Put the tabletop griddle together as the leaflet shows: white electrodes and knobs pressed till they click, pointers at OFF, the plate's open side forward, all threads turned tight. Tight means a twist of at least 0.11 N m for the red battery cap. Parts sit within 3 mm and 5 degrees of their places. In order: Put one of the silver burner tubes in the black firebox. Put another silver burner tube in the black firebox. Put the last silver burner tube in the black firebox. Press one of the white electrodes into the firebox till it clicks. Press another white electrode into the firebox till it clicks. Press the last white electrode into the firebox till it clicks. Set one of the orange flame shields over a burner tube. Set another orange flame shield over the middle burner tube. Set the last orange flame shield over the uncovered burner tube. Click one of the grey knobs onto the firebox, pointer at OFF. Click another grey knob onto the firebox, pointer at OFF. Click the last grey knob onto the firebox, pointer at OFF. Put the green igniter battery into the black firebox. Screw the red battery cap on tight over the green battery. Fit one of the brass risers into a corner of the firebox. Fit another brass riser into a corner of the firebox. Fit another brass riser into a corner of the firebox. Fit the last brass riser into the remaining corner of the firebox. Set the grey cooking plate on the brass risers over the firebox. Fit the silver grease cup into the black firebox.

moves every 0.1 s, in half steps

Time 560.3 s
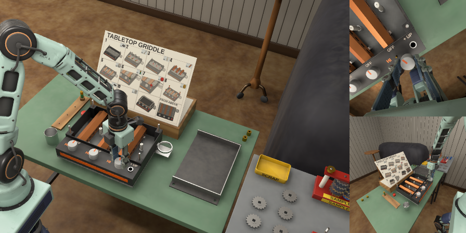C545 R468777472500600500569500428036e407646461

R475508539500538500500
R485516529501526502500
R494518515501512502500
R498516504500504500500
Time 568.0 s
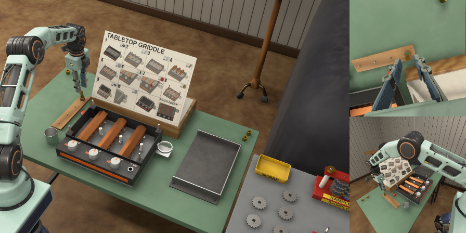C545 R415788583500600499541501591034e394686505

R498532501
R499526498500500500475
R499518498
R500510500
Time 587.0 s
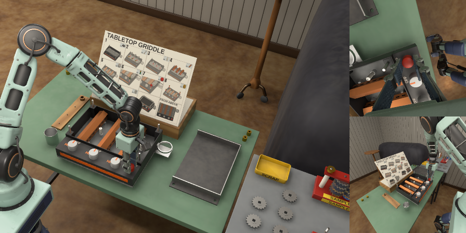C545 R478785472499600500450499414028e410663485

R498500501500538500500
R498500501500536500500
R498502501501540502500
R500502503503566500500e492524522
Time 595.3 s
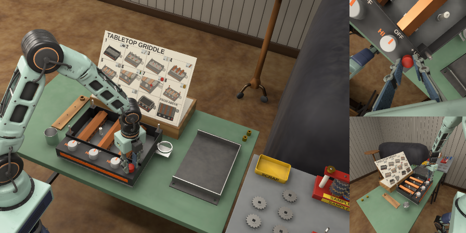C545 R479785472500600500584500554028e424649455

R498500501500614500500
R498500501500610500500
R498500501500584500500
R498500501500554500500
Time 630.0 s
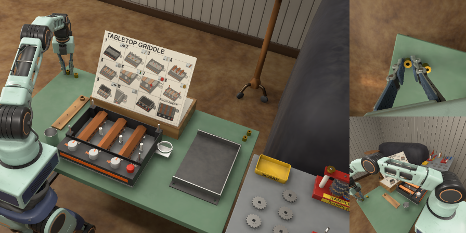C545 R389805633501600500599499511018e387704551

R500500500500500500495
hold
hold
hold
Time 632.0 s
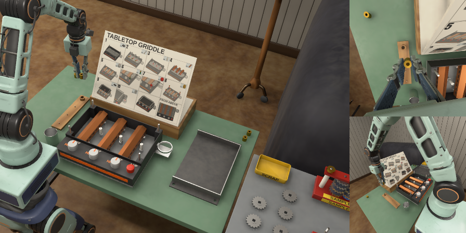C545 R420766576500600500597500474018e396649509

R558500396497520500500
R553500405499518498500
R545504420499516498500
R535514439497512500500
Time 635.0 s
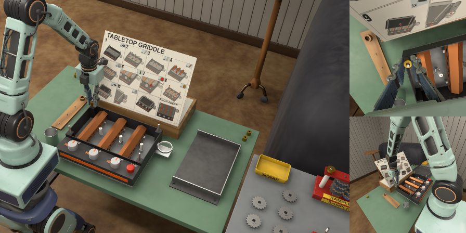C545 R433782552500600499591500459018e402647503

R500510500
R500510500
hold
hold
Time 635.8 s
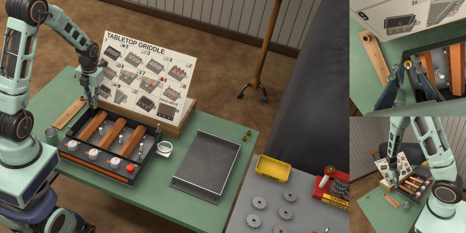C545 R433784552500600500591500459020e403647504

hold
hold
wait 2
R500490500
R500474500
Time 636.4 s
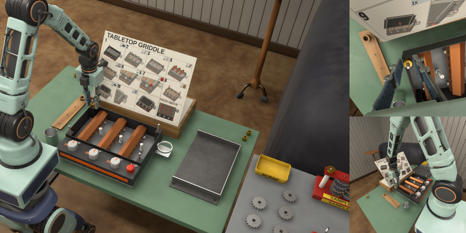C545 R433783552500600499591500459030e402647504

R498452501
R495436507
R483438520
R469450534500500500510
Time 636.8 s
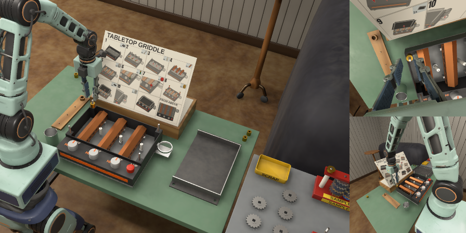C545 R431771554500600500591500459030e399643497

R453472556
R441488576
R435504594
R433514604
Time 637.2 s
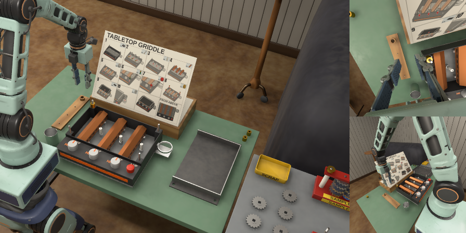C545 R419767570500600499591499459040e395646504

R438526610
R442538617
R452552619
R457560623
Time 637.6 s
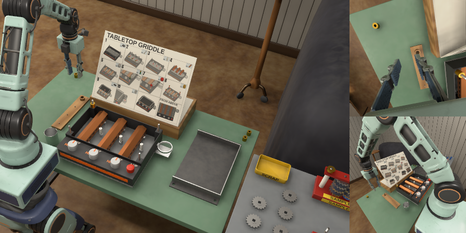C545 R407775595500600498591499459040e393659523

R469562621
R476560617
R484554602
R490546582
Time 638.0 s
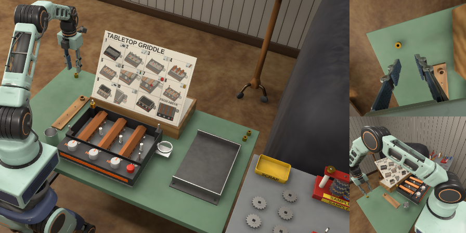C545 R401787619500600498591499459040e391681541

R497532558
R500518534
R501506517
hold
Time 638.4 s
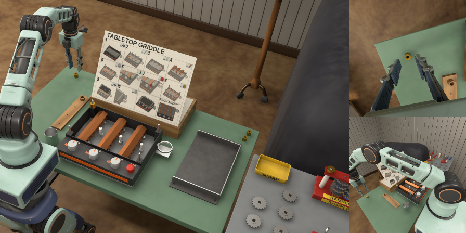C545 R401792628500600499591499459040e391692547

hold
hold
hold
hold
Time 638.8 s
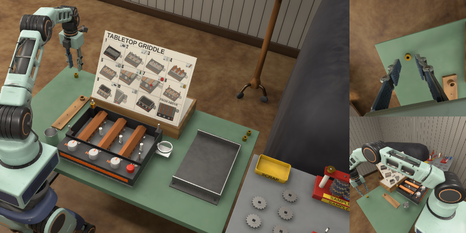C545 R401792628500600499591499459040e391691547

R500504500
R500510500
R499520498
R499526498
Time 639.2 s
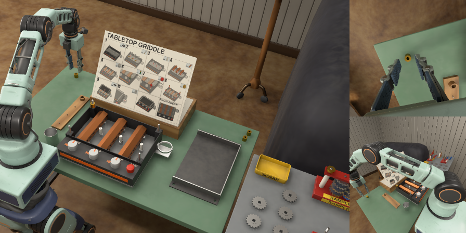C545 R401795628500600499591499459040e391692547

R499534498
R500538500
R499536498
R499530498500500500475
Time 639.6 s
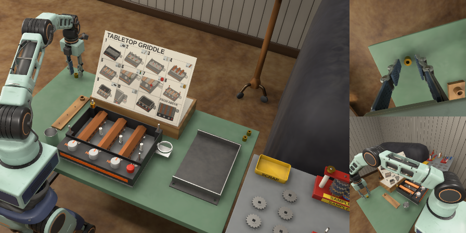C545 R400802627500600499591499459040e391696548

R500520500
R500512500
R500506500
R500502500
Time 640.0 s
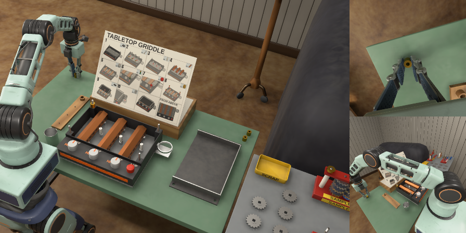C545 R400804627500600500591499459019e391698549

hold
R500502500500500500495
hold
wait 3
R500492500
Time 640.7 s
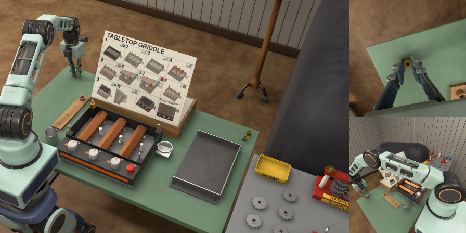C545 R400804627500600499591499459018e391698549

R500478494
R504454481
R509434464
R515418440
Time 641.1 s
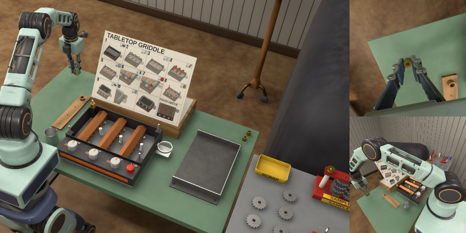C545 R402794622500600500591500459018e391688545

R521412419
R527410399e499388422
R532412386
R535424384
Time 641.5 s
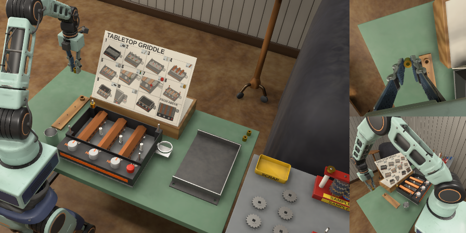C545 R408775599500600501591500459018e392663528

R540440383
R544462382
R547480382
R549494385
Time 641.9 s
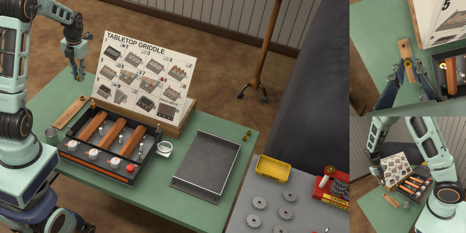C545 R417768574500600501591500459018e394648508

R552498388
R558500388
R559500390
R563500392
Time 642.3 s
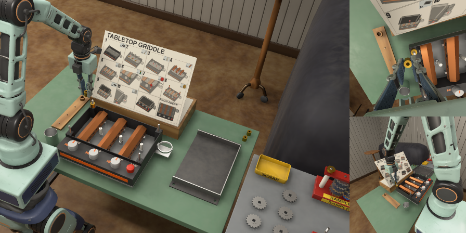C545 R429768550500600501591501459018e396642494

R564500393
R567500396
R571500398
R575500400
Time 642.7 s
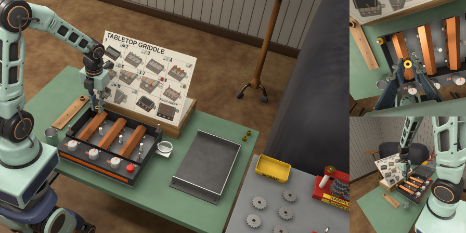C545 R443768527499600501591501459018e398639483

R575500403
R578498403
R582500405
R584500408
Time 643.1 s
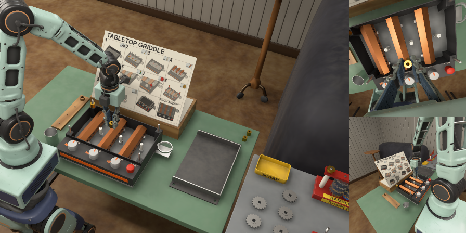C545 R460768507499600501591501459018e402639479

R587500411
R586500416
R583500422
R574500432
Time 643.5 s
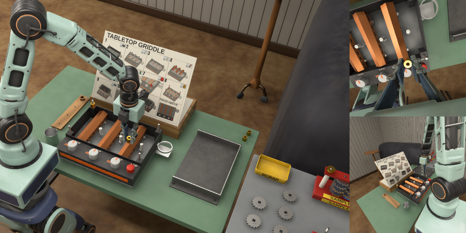C545 R478768489499600501591501459018e411641479

R563502447
R541506465
R524512479
R514514491
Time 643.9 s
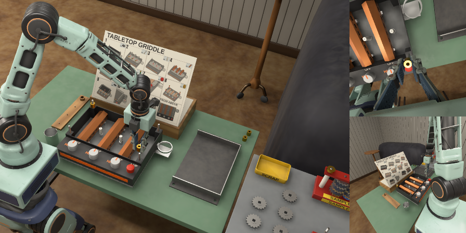C545 R486770482500600500591501459018e419644480

R505516496
R500510500
hold
hold
hold
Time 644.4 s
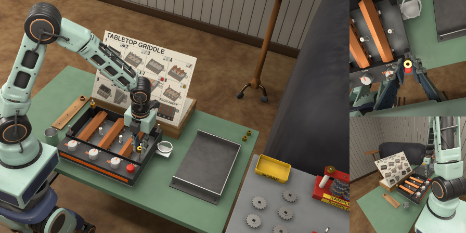C545 R486772482500600500591500459018e420645480

R500504500498500501500
R500508500
R500512500
R499512498
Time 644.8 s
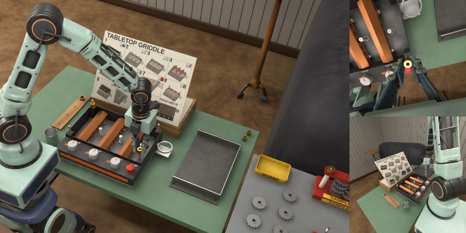C545 R486773482499600500591501459018e422645481

R499510498
R498510501
R501510502
R500510500
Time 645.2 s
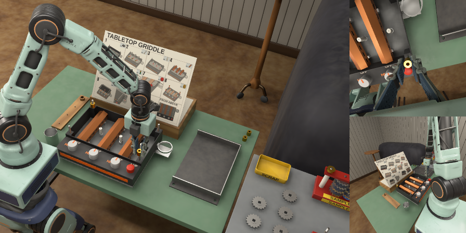C545 R486776482499600500591501459018e423646482

R500510500
R500512500
R500512500
R500510500
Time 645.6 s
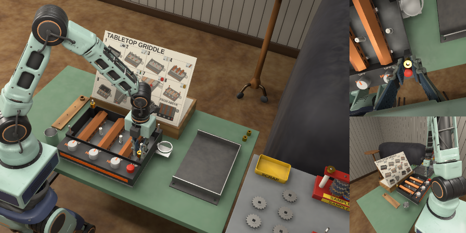C545 R486778482499600500591501459018e424647482

R500510500
R500510500
R499512498
R499512498
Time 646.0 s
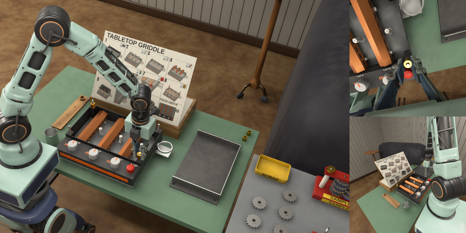C545 R486780482499600500591501459018e426648483

R500510500
R501510502
R500510500
R500510500
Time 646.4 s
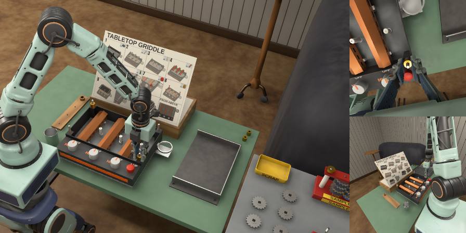C545 R486783482499600500591500459018e427649483

hold
hold
hold
R500500500500500500512
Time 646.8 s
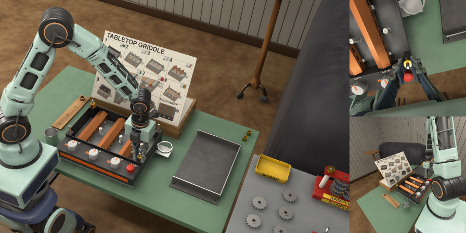C545 R486783482499600500591500459018e428649483

hold
hold
hold
R500496500
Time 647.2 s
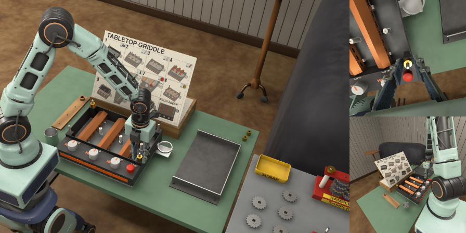C545 R486783482499600500591500459030e428649483

R500490500
R500476500
R500458500
R500446500
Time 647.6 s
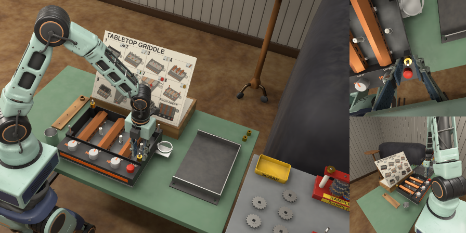C545 R486778482499600500591500459030e424647482

R499444498
R500452500
R500468500
R500484500
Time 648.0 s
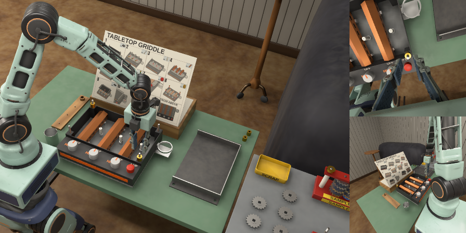C545 R486768482499600500591500459030e418644480

hold
hold
hold
R500500500 B499499500
B499497500
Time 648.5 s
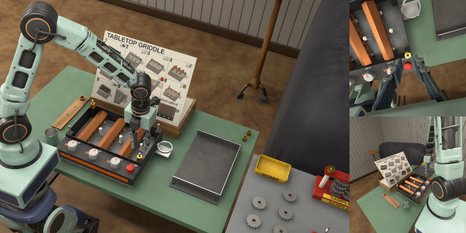C545 R486768482499600500591501459030e418644479

B500493500
B500490500
B500487500
B499484500
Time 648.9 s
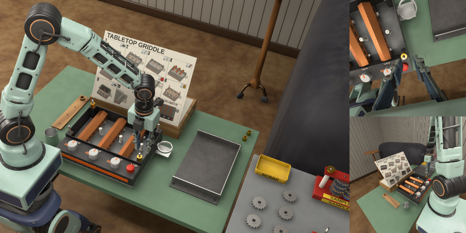C545 R490768480499600500591501459030e422644478

B499480500
B499477500
B499474500
B499472500
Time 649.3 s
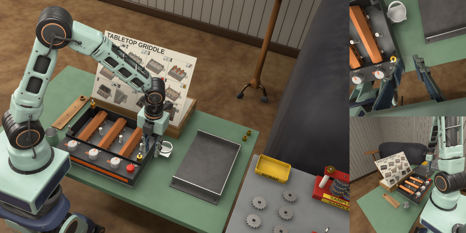C545 R499768476499600500591501459030e431644474

B499470500
B499468500
B498466500
B498464500
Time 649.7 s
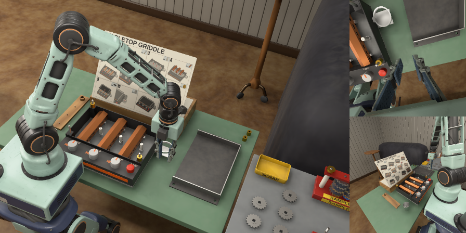C545 R511768471499600500591500459030e443644468

B498463501
B499462501
B499461500
B498461500
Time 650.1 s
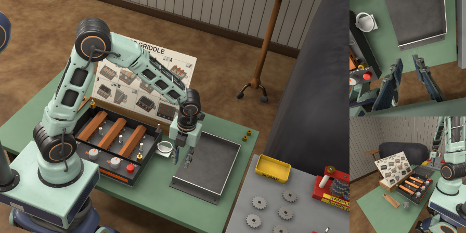C545 R526768465499600500591501459030e458644462

B498461500
B498461500
B499461500
B499462500
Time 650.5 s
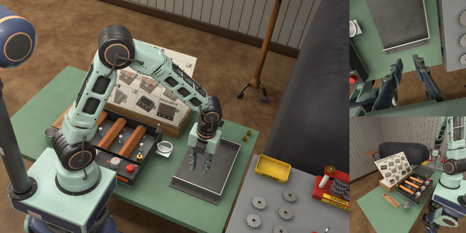C545 R542768458499600500591501459030e474644455

B499464500
B498465500
B498467500
B498468500
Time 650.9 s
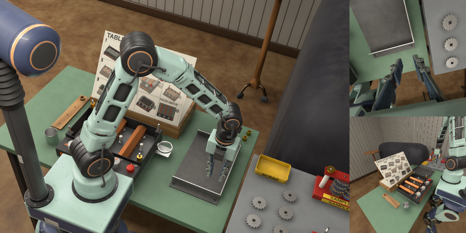C545 R556768452499600500591501459030e488644449

B499470500
B499473500
B499476500
B499479500
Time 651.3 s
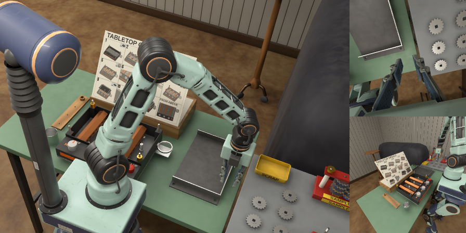C545 R567768447499600500591501459030e499644444

B499481500
B500484500
B500488501
B500491501
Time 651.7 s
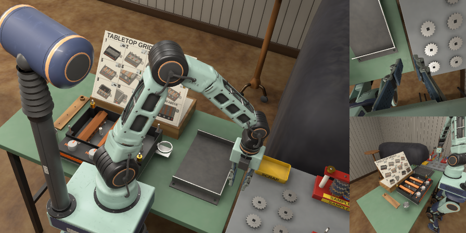C545 R574768444499600500591501459030e506644442

B499494500
hold
hold
hold
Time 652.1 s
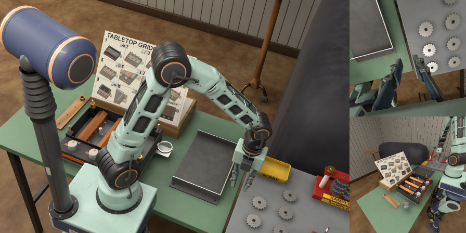C545 R575768443499600500591501459030e507644441

hold
hold
R503504510
R506508526500500500510
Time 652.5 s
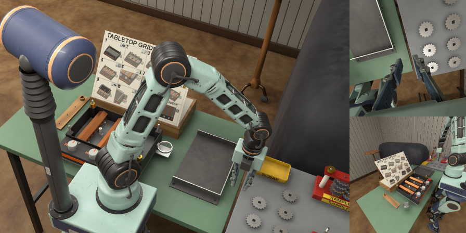C545 R575768444499600500591501459030e507644441

R514514548
R522520570
R529528596
R532530612
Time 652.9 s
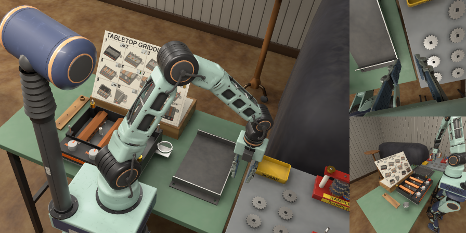C545 R580772458499600499591501459040e513648449

R535532625
R535534625
R536534627
R538534625
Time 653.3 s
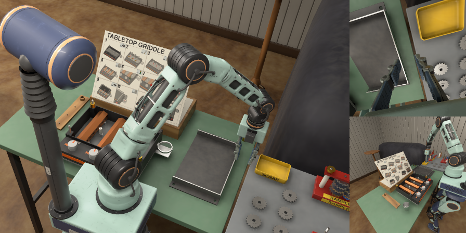C545 R587779486499600499591501459040e521659463

R538534625
R538534625
R536534624
R535532619503500497500
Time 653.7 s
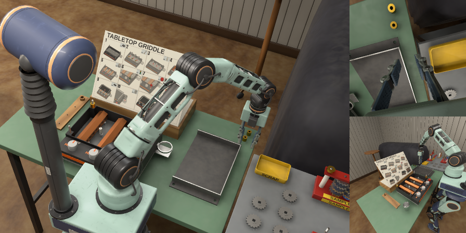C545 R596786512499600498591501459040e528676477

R531528605
R526524583
R519516554
R511510532
